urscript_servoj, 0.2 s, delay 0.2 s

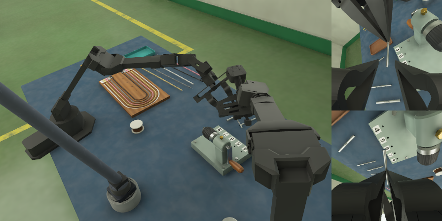R joints 40 1 108 15 41 -24, 384 -155 974, 27 45 -85, -83 56 3, 3. L joints 50 45 47 35 54 84, 413 -107 965, 0 -73 -68, -72 47 -51, 30. Camera -186 -553 1581, 47 62 -62, 70 -69 -16
servoj([0.6957, 0.0234, 1.8844, 0.2588, 0.7228, -0.4273]) # right
rq_move(245) # right
servoj([0.8799, 0.7902, 0.8235, 0.6181, 0.9365, 1.4611]) # left
rq_move(140) # left

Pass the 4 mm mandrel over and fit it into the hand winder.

servoj([0.6938, 0.0228, 1.8846, 0.2589, 0.7223, -0.4285]) # right
rq_move(255) # right
servoj([0.8800, 0.7908, 0.8233, 0.6233, 0.9337, 1.4551]) # left
rq_move(255) # left
